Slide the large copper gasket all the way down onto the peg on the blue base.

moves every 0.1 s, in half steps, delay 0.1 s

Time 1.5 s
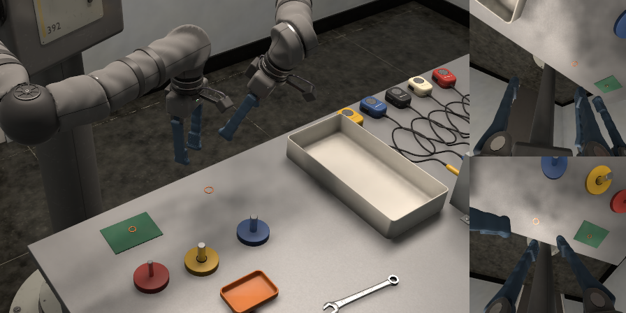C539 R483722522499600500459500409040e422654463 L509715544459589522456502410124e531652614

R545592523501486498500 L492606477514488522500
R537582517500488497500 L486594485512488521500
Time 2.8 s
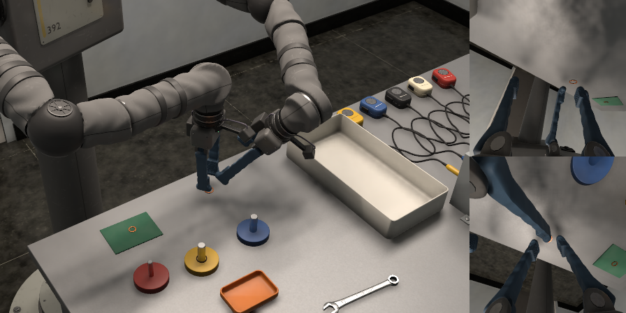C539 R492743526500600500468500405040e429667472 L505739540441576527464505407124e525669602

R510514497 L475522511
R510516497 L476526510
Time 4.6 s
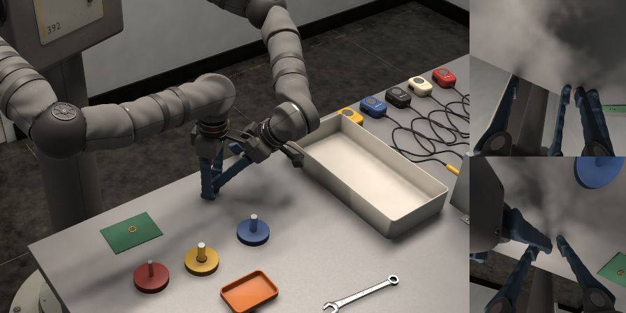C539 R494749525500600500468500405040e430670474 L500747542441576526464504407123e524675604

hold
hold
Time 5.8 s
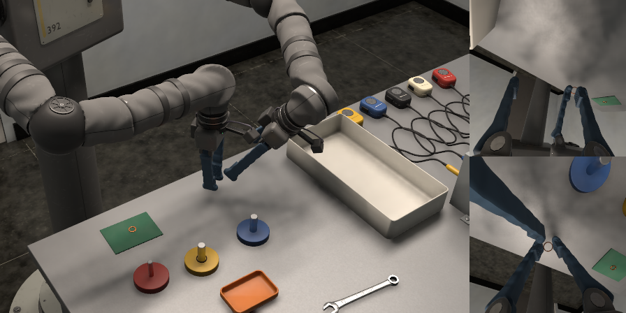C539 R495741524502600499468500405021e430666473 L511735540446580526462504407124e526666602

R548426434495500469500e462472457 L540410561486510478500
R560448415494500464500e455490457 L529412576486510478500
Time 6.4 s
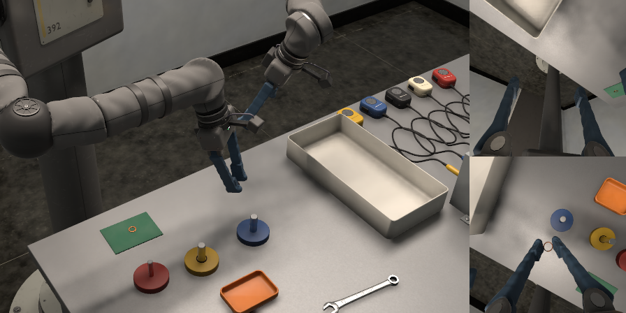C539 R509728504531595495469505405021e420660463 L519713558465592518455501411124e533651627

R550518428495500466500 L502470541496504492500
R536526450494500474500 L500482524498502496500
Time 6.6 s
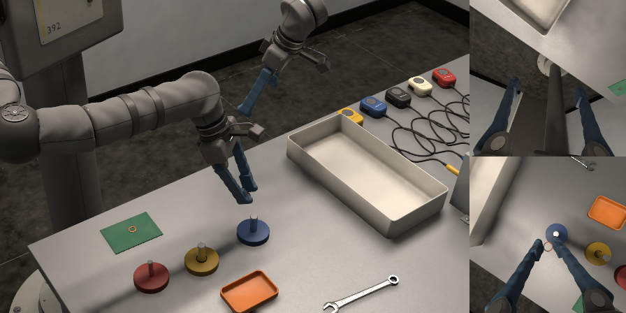C539 R515728496542591494470507405021e416661460 L519709562469594517453500412124e533649634

R522530469497500480500
R511522485
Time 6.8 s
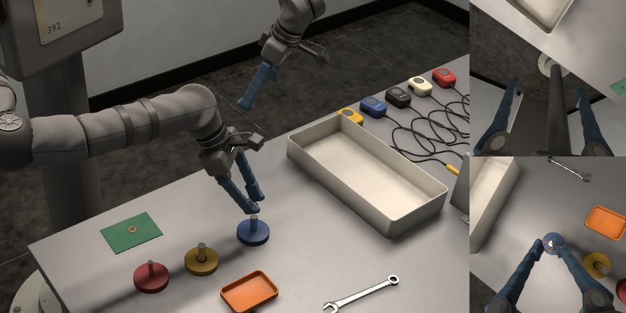C539 R518731492548587492470508405021e413664459 L519708565470594516453500412124e533647637

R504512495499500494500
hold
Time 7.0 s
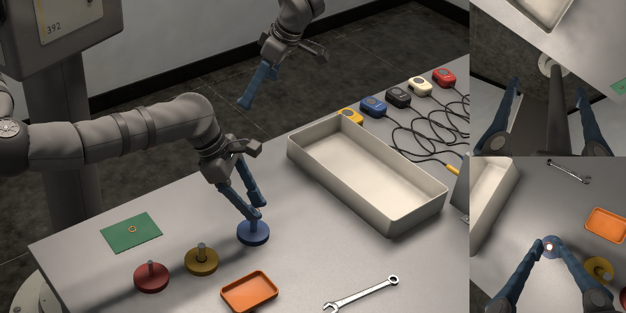C539 R519733491551586492471509405021e411667458 L519708565470594516453500412124e533647637

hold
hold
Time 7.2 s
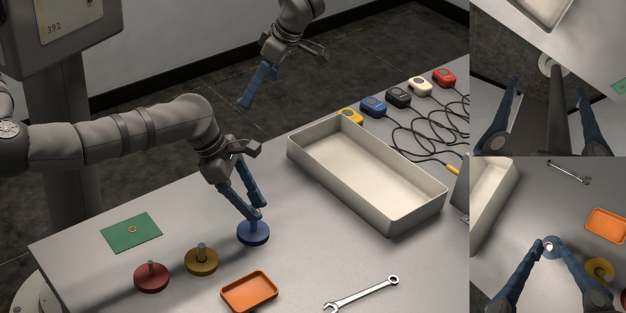C539 R519733491552585492471508405021e411667458 L519708565470594516453500412124e533647637

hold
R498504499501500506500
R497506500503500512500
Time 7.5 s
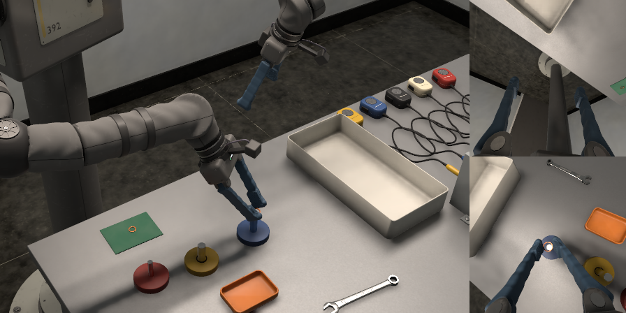C539 R519733491552585492471508405021e411667458 L519708565470594516453500412124e533647637

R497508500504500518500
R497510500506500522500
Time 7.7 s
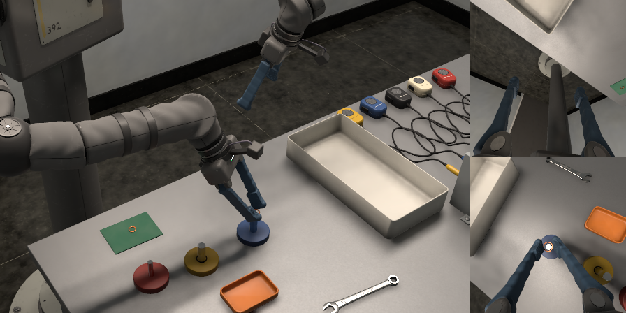C539 R518733491548587493470508405021e412667459 L519708565470594516453500412124e533647637

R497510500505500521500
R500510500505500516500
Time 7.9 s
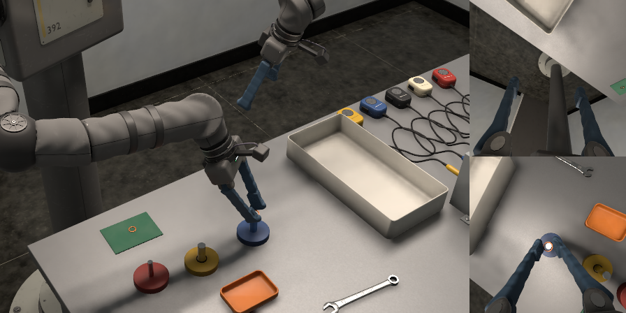C539 R518734491542590494470508405021e414666460 L519708565470594516453500412124e533647637

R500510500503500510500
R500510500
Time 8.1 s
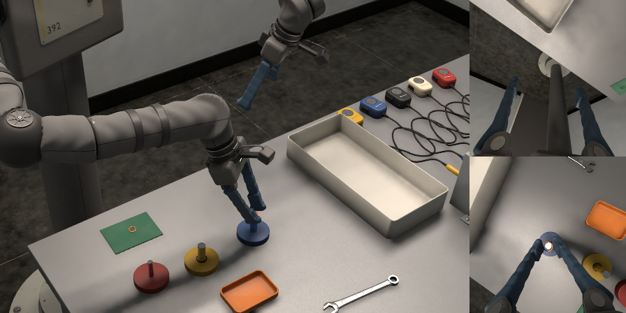C539 R518735491538592495470508405021e417664461 L519708565470594516453500412124e533647637

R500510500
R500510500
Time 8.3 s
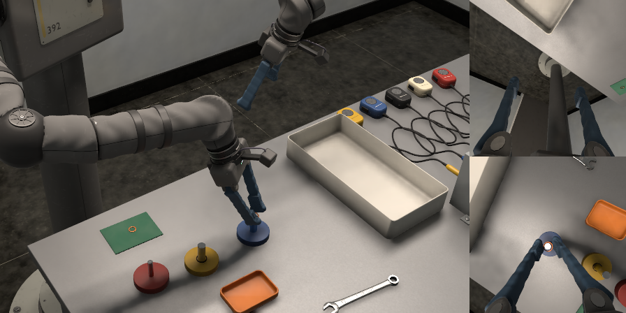C539 R518736491537593496469508405021e417664462 L519708565470594516453500412124e533647637

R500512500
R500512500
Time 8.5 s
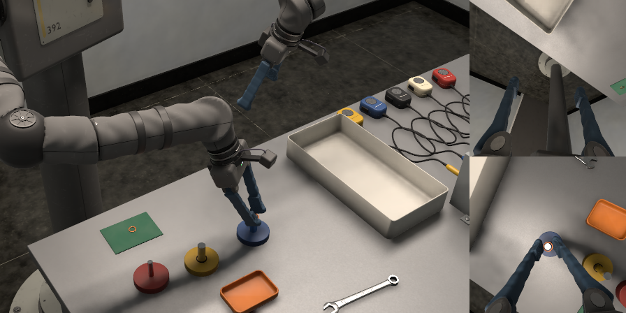C539 R518737491537593496469508405021e417665462 L519708565470594516453500412124e533647637

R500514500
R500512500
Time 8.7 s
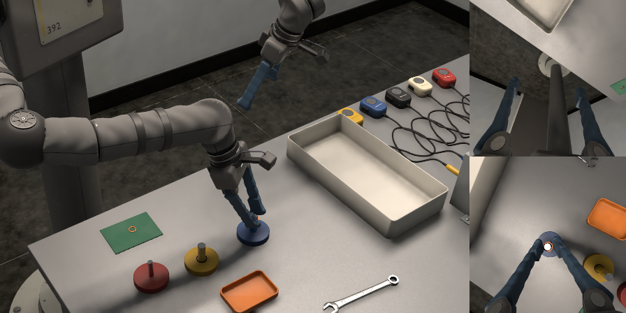C539 R518738491537593496469508405021e417666462 L519708565470594516453500412124e533647637

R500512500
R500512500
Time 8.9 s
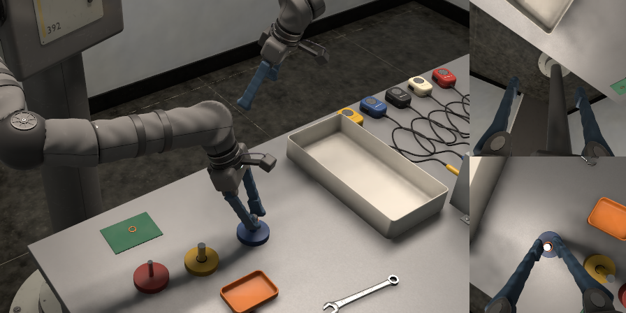C539 R518739491537593496469508405021e417666462 L519708565470594516453500412124e533647637

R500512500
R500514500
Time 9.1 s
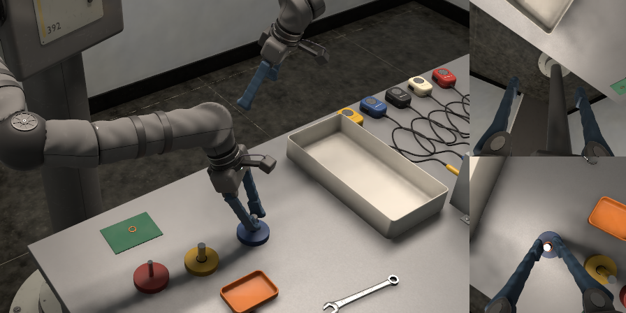C539 R518740491537593496469508405021e417667462 L519708565470594516453500412124e533647637

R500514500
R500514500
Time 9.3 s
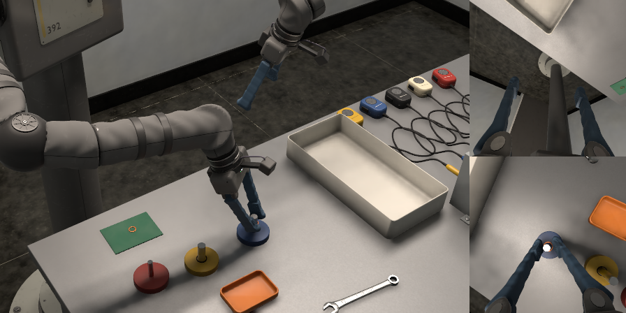C539 R518741491537593496469508405021e417667462 L519708565470594516453500412124e533647637

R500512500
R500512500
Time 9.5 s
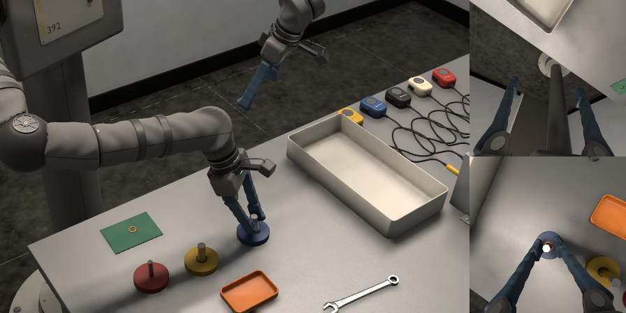C539 R518743491537593496469508405021e418668463 L519708565470594516453500412124e533647637

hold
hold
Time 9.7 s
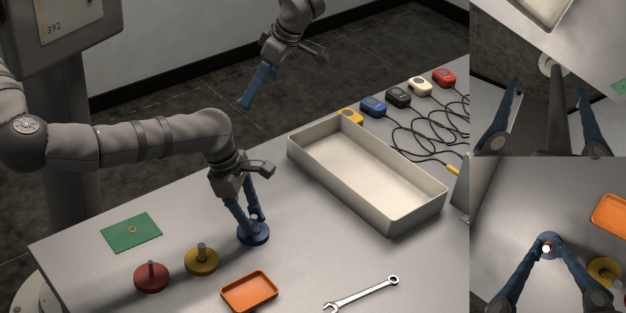C539 R518744491537593496469508405021e418668463 L519708565470594516453500412124e533647637

hold
R500500500500500500510
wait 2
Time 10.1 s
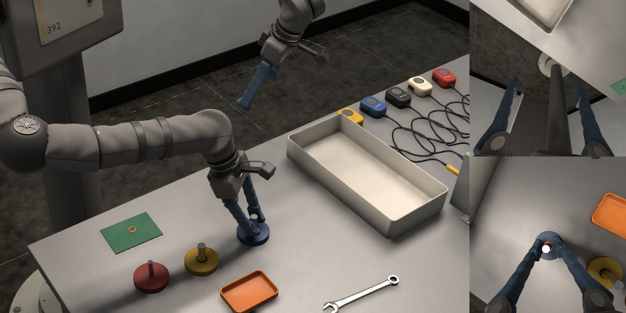C539 R518744491537593496469508405021e418669463 L519708565470594516453500412124e533647637

hold
hold
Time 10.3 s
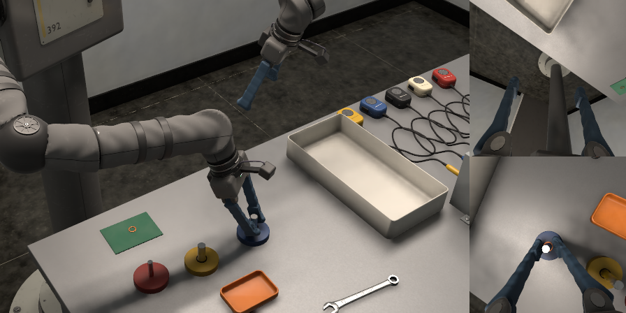C539 R518744491537593496469508405026e418669463 L519708565470594516453500412124e533647637

hold
R500496500
R500478500
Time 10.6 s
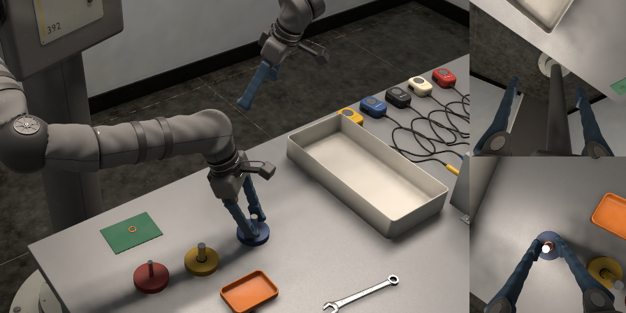C539 R518744491537593496469508405031e418669463 L519708565470594516453500412124e533647637

R497454500499500502500
R490420500500500507500e504452491
